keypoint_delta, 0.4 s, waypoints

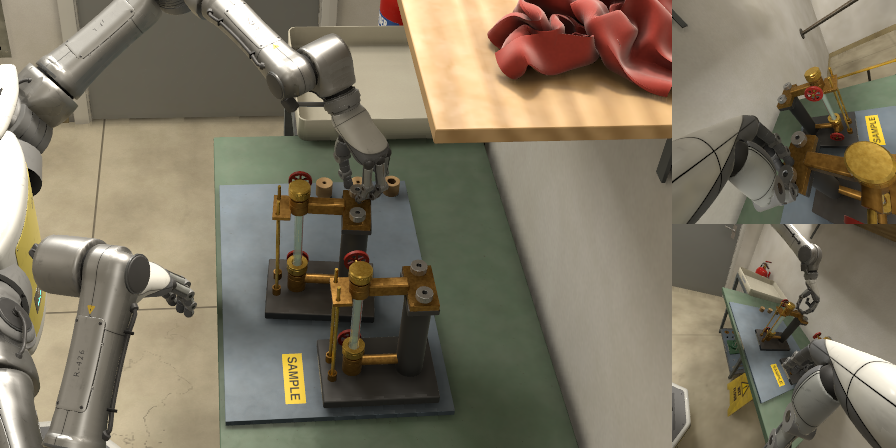R -221 1175 1030, 0 100 0, 70 0 71, 104, tips 9 -10 133, 25 112 135, 7 113 135, -11 113 131. L 100 1218 1392, 1 100 1, -70 0 71, 23, tips 15 -28 134, 26 -65 136, 7 -67 136, -11 -43 71. Base. Camera 1472, 3 68 73, 100 -5 0

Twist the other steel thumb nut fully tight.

R500500500t500500500i500500500 L497501501524499491472500507t504467488i497516493m499515493r500500497 B500500500
